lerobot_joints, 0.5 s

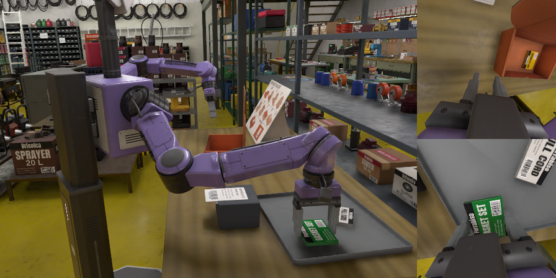R joints 145 119 59 78 -71 -129 -49, 262 -730 40, 0 0 -100, 85 -52 0, 74. L joints 111 32 71 89 -33 -86 36, 531 71 152, -6 -28 -96, -61 -75 26, 33. Torso joints 680. Base. Camera -347 -1184 486, 54 80 -28, 82 -57 -3
{"right_j1.pos": 144.9, "right_j2.pos": 119.3, "right_j3.pos": 58.6, "right_j4.pos": 78.4, "right_j5.pos": -71.4, "right_j6.pos": -129.0, "right_j7.pos": -48.9, "right_grip.pos": 79, "left_j1.pos": 111.4, "left_j2.pos": 32.2, "left_j3.pos": 70.8, "left_j4.pos": 88.5, "left_j5.pos": -33.4, "left_j6.pos": -86.2, "left_j7.pos": 36.2, "left_grip.pos": 35, "t1.pos": 679.7, "forward.pos": 0.0, "left.pos": 0.0, "turn_left.pos": 0.0}

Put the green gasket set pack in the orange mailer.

{"right_j1.pos": 124.4, "right_j2.pos": 119.6, "right_j3.pos": 75.9, "right_j4.pos": 106.0, "right_j5.pos": -45.9, "right_j6.pos": -142.3, "right_j7.pos": -6.8, "right_grip.pos": 77, "left_j1.pos": 111.3, "left_j2.pos": 32.2, "left_j3.pos": 70.8, "left_j4.pos": 88.6, "left_j5.pos": -33.5, "left_j6.pos": -86.1, "left_j7.pos": 36.2, "left_grip.pos": 35, "t1.pos": 680.1, "forward.pos": 0.0, "left.pos": 0.0, "turn_left.pos": 0.0}
